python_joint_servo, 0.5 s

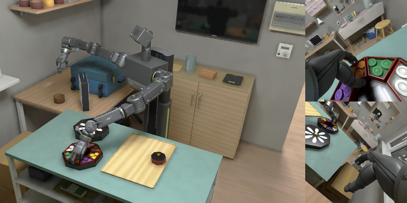R joints 123 88 -98 106 102 -77 -5, 452 -401 302, 1 0 -100, 91 42 0, 70, tips 13 -2 105, 20 80 105, 5 81 106, -8 34 55, -18 33 50. L joints 83 13 -108 35 69 -42 68, 759 180 40, 11 -14 -98, -91 -42 -5, 49, tips 13 -8 104, 20 -70 105, 5 -70 105, -8 -36 47, -18 -35 43. Torso joints 697. Base. Camera 1449 1347 1143, -65 -59 -48, -69 72 6
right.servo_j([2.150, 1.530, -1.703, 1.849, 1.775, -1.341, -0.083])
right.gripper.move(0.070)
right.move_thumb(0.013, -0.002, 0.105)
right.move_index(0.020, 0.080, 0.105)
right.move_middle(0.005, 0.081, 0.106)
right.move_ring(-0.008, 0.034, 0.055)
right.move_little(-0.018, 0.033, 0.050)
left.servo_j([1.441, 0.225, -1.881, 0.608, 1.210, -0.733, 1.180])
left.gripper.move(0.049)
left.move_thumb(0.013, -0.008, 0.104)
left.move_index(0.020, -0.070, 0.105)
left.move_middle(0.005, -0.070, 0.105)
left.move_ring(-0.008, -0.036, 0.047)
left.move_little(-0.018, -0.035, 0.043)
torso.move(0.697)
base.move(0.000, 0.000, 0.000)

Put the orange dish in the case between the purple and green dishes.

right.servo_j([2.149, 1.528, -1.704, 1.847, 1.775, -1.340, -0.083])
right.move_thumb(0.012, -0.002, 0.105)
left.servo_j([1.430, 0.216, -1.877, 0.586, 1.212, -0.725, 1.170])
left.gripper.move(0.034)
left.move_thumb(0.014, -0.027, 0.102)
left.move_index(0.020, -0.060, 0.104)
left.move_middle(0.005, -0.061, 0.103)
